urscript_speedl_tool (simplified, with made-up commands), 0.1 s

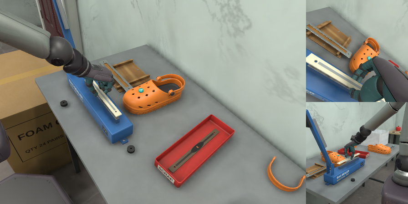R -134 559 609, 1 100 1, 82 -1 57, 17, tips 15 29 124, 24 60 126, 7 61 125, -9 41 58, -20 38 56. Camera 1468, 7 70 71, 100 -9 0

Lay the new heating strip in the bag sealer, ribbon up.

speedl(in_tool([-0.003, 0.001, 0.021, 0.00, 0.00, 0.00]), a=5)
rq_move(250)
set_thumb([0.000, 0.000, 0.000])
set_index([0.000, 0.000, 0.000])
set_middle([0.000, 0.000, 0.000])
set_ring([0.000, 0.000, 0.000])
set_little([0.000, 0.000, 0.000])
